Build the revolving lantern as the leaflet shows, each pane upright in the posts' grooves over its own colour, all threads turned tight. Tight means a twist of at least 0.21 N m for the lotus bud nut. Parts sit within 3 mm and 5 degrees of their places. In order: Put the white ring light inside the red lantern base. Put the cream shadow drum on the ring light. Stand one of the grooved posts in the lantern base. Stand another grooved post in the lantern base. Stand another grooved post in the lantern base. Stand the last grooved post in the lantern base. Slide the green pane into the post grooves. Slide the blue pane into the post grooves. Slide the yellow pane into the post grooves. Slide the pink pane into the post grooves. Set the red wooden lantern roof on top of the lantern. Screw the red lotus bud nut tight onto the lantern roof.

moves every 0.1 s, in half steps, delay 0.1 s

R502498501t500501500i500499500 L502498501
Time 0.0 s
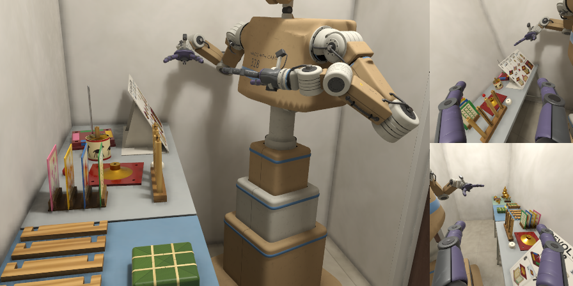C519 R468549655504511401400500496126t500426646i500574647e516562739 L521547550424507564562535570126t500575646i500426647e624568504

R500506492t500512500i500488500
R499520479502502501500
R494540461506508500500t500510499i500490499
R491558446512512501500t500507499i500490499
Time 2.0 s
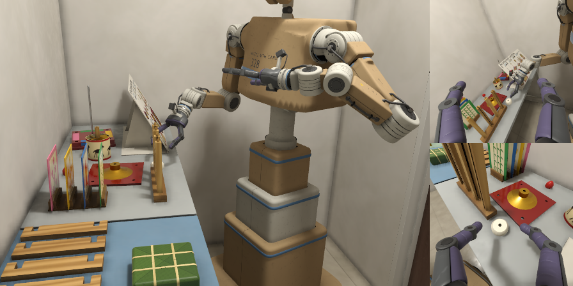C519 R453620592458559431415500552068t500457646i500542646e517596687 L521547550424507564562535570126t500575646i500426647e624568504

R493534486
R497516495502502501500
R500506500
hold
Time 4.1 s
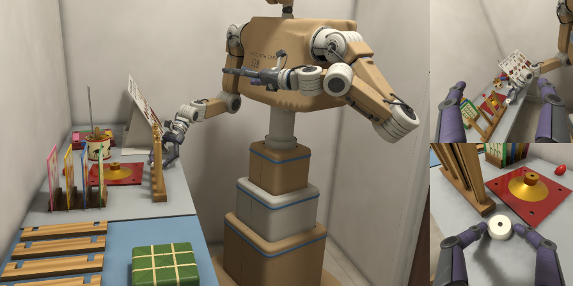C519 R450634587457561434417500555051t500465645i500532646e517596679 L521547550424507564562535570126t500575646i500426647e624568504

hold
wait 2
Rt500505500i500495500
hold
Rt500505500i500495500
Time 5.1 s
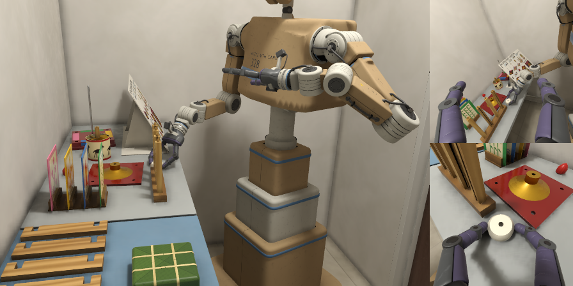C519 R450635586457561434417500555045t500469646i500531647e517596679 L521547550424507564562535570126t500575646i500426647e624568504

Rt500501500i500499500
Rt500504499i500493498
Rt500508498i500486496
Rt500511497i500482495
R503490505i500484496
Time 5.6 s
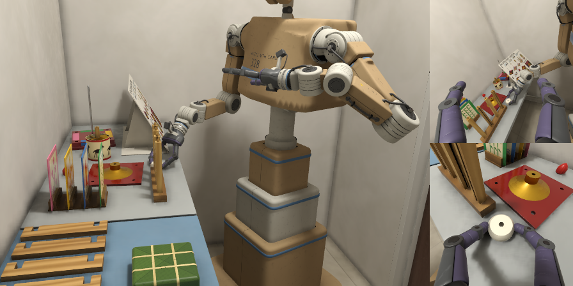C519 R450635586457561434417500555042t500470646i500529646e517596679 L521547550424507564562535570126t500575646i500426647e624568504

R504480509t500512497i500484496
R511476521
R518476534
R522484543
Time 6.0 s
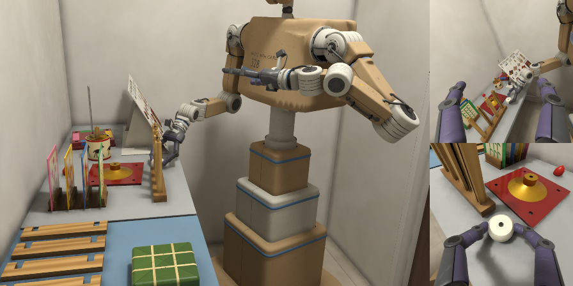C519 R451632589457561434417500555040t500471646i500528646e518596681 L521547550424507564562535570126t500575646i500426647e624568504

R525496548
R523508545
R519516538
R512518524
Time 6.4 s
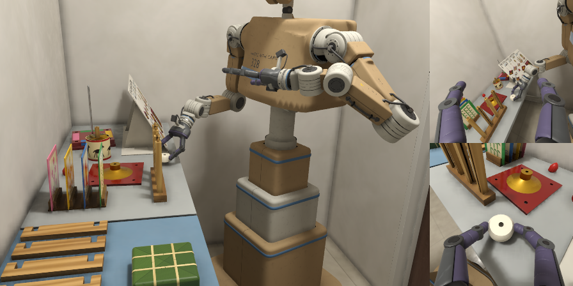C519 R456631598457561434417500555040t500471646i500528646e523596689 L522547550424507564562535570126t500575646i500426647e624568504

R507516512
R503510505
hold
hold
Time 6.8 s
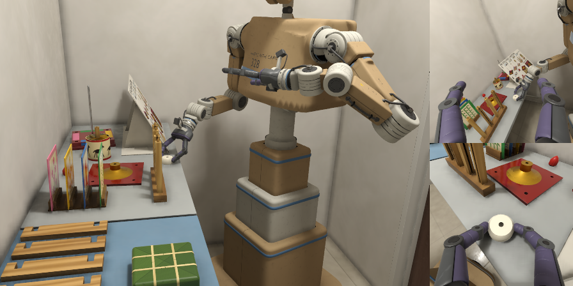C519 R457635601457561434417500555040t500471646i500528646e526596691 L521547550424507564562535570126t500575646i500426647e624568504

hold
Rt500506499i500492499
Rt500501500i500499500
Rt500498500i500502500
Rt500496500i500504500
Rt500489500i500510500
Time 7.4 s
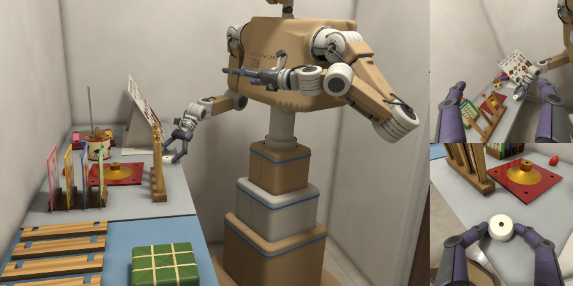C519 R457635601457561434417500555043t500470646i500530647e526596691 L521547550424507564562535570126t500575646i500426647e624568504

Rt500488500i500512500
hold
Rt500497500
hold
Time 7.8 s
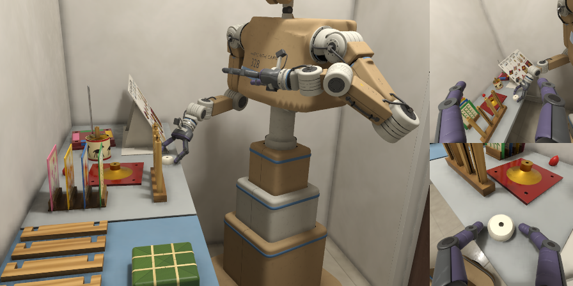C519 R457635601457561434417500555066t500458646i500541647e526596691 L521547550424507564562535570126t500575646i500426647e624568504

hold
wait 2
R503488505
R509470513
R516452525
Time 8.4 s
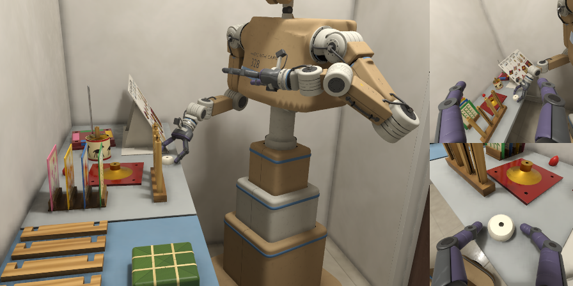C519 R457634601457561434417500555068t500457646i500542647e526596692 L521547550424507564562535570126t500575646i500426647e624568504

R521440537502502499500e501492535
R532450552505502497500e508486550
R543478573509504496500e528478561
R552504588511504497500
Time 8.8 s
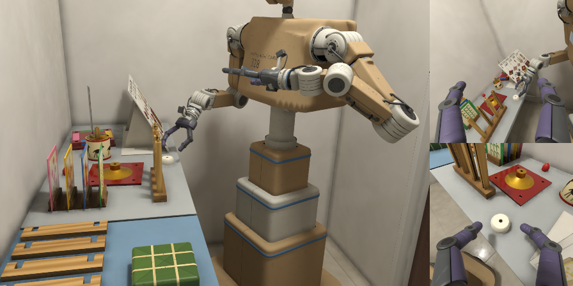C519 R462624608456563436417500556068t500457646i500542647e527594699 L521547550424507564562535570126t500575646i500426647e624568504

R555524591514506495500
R554538593516506494500
R551546590516508494500
R548552587516508494500
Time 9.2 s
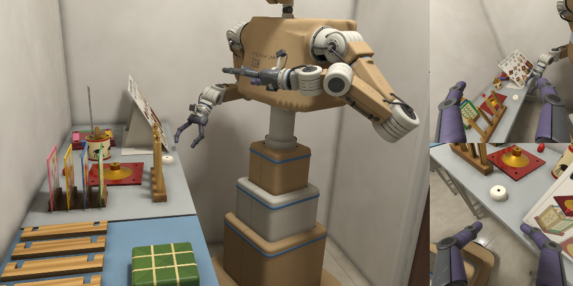C519 R473628627456571444419497559068t500457646i500542647e540586713 L522547550424507564562535570126t500575646i500426647e624568504

R547556582517508492500
R549562583517508492500
R545566580517508492500
R544570578519508492500
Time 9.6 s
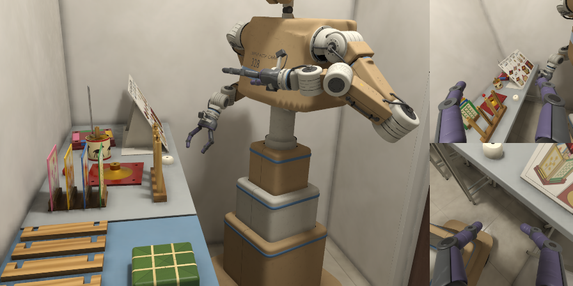C519 R483640645458579455423494563068t500457646i500542647e553578719 L521547550424507564562535570126t500575646i500426647e624568504

R541572573517508492500
R542578571517508490500
R536580567517508492500
R535586563515508491500
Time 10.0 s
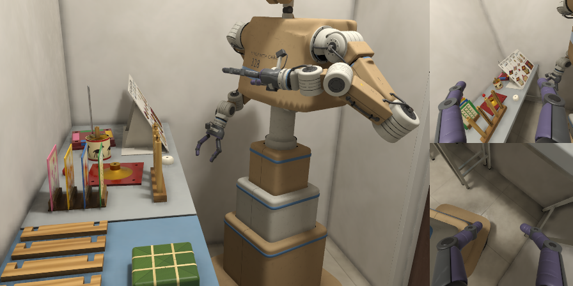C519 R492657661461586467426491566068t500457646i500542647e560574719 L522547550424507564562535570126t500575646i500426647e624568504

R533588556513508491500
R528584551510506492500
R521568539507504496500
R514546526507502498500
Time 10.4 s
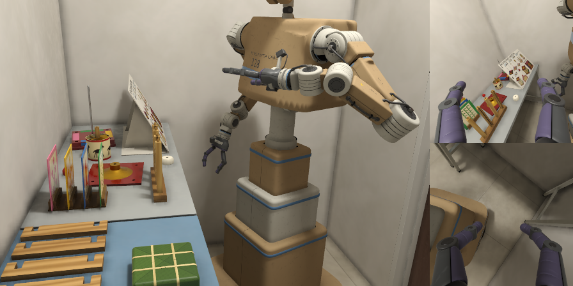C519 R499675674464591477429489569068t500457646i500542647e561576716 L522547550424507564562535570126t500575646i500426647e624568504

R507518512
hold
R500498500
hold
B500499497
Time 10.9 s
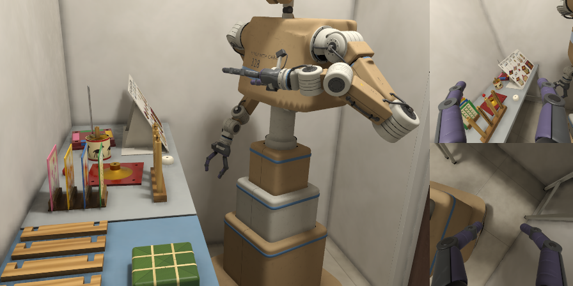C519 R501682677465592480429488570068t500457646i500542647e560578714 L522547550424507564562535570126t500575646i500426647e624568504

B498496487
B496492472
B493488458
B491485446
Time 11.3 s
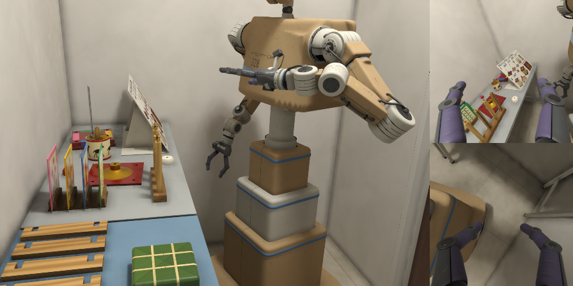C519 R503681681465592482432488572068t500457646i500542647e563578716 L519547553426507567565535567126t500575646i500426647e619568504

B490482436
B489480428
B488480426
B488480427
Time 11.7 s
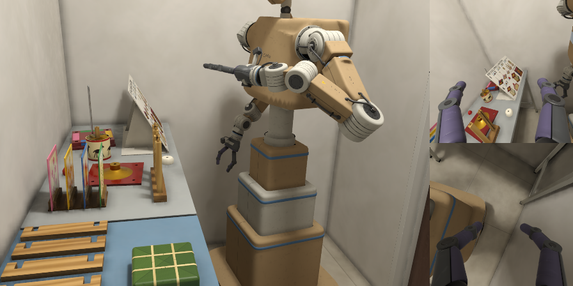C519 R516682701462592489446488583068t500457646i500542647e581578724 L507547573440507580576535554126t500575646i500426647e597568505

B489480428
B490482435
B491484444
B493487455
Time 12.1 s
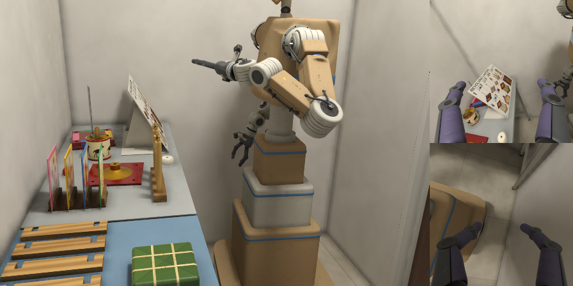C519 R533682719460592497465488593068t500457646i500542647e602578729 L499547596458507590586535537126t500575646i500426647e573568511

B495491469
B498496484
hold
hold
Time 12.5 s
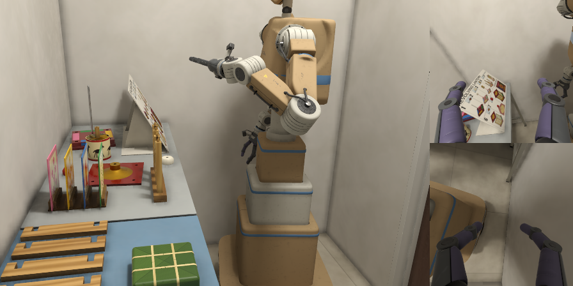C519 R544682727460592500474488596068t500457646i500542647e613578730 L497547608467507594589535529126t500575646i500426647e562568516

hold
hold
L501500502t500499500i500501500
L494514500498498499500t500488500i500512500
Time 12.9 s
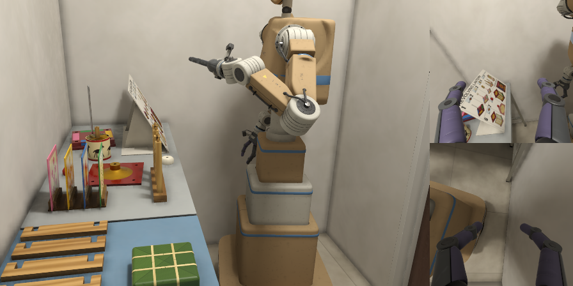C519 R543682727460592501474488596068t500457646i500542647e613578730 L497547607467507594589535529126t500575646i500426647e562568516

L484534494495498497500t500488500i500512500
L471556487492496492500t500490500i500511500
L462574484488492489500t500493500i500511500
L455584481485488485500t500494500i500511500
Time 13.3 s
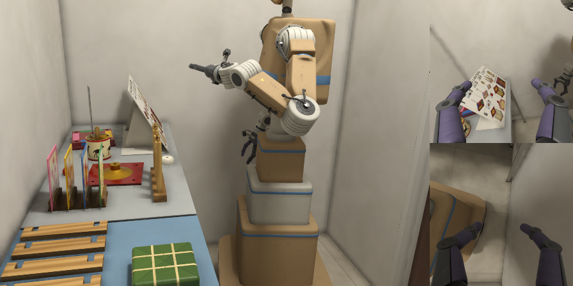C519 R543682727460592501474488596068t500457646i500542647e612578730 L493555606466511593590534529107t500562646i500438647e562569517

L453590480482488482500t500495500i500511500
L453590480482488480500t500494500i500511500
L453590480481486478500t500493500i500504500
L455588480481486478500t500492500i500504500
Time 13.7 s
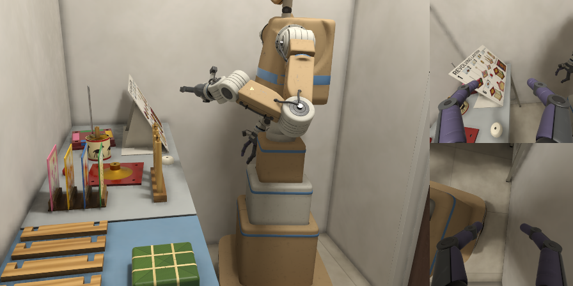C519 R543682727460592501474488596068t500457646i500542647e613578730 L483574601461526588591526533086t500555647i500452647e559570518

L455588480481486476500t500492500i500504500
L455588481483486476500t500501500i500505500
L454592484483486476500t500489499i500523496
L455590488485486477500t500498500i500501500
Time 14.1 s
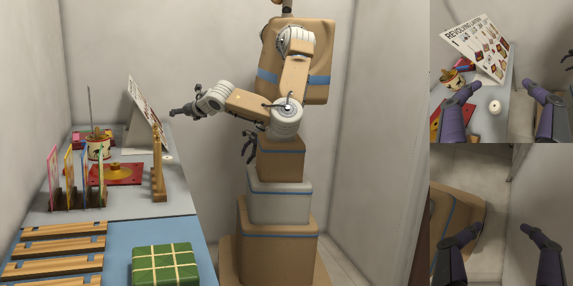C519 R543682727460592501474488596068t500457646i500542647e613578730 L473594597458543580591515539073t500547647i500457647e551571521

L456592490486486479500t500498499
L459592495488488480500t500502500
L466584499491490482500
L476568505492492488500
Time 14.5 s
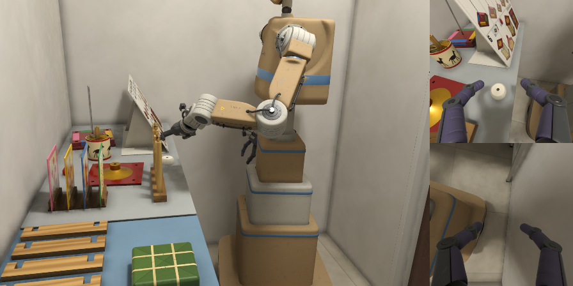C519 R543682727460592501474488596068t500457646i500542647e613578730 L463615594460556572589504546067t500543646i500459647e543574528

L486544510494496493500
L494522508497498497500
L497508505
L501502502
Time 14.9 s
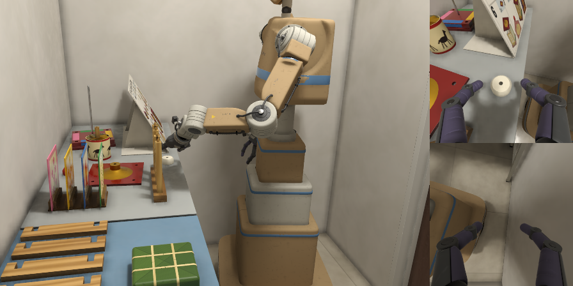C519 R543682727460592501474488596068t500457646i500542647e613578730 L459626595461562569587500549069t500543646i500458647e538576533

hold
hold
hold
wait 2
L504494501
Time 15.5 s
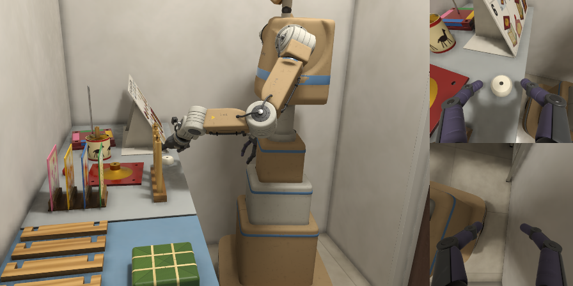C519 R543682727460592501474488596068t500457646i500542647e613578730 L459627595461562569587500549069t500543646i500458647e538576534

hold
L502496501
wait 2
L499506502t500496500i500505500
L497518505t500484498i500522496
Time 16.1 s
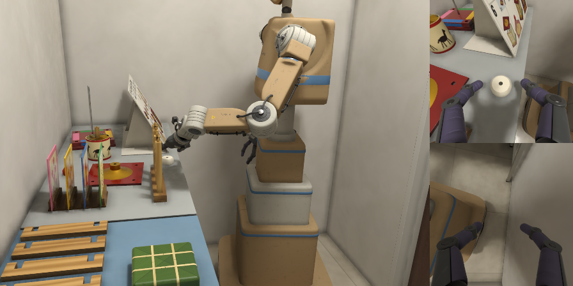C519 R543682727460592501474488596068t500457646i500542647e613578730 L459627596461562569587500549069t500543646i500458647e538576533

L496526509t500494499i500508499
L494530510t500502500i500496500
L494526510
L498518507
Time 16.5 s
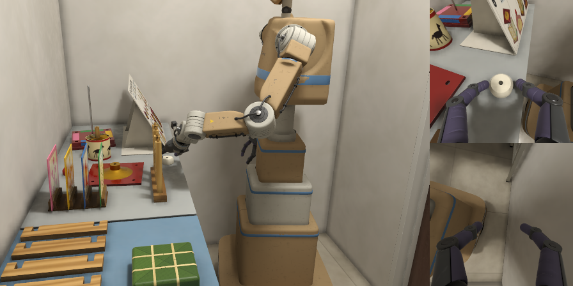C519 R543682727460592501474488596068t500457646i500542647e613578730 L458632597461561569587500549051t500536645i500468646e536578536

L501508504
L501500502
hold
hold
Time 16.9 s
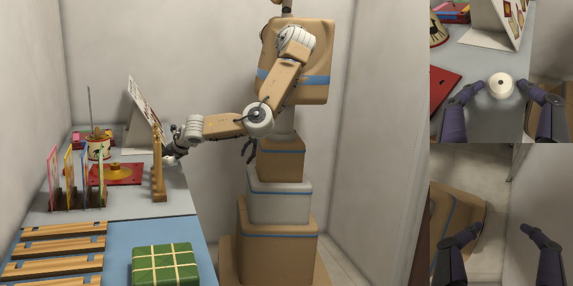C519 R543682727460592501474488596068t500457646i500542647e613578730 L457635598461562569587500549061t500539646i500461646e536578538

Lt500495500i500505500
hold
Lt500495500i500505500
Lt500495500i500505500
Lt500495500i500505500
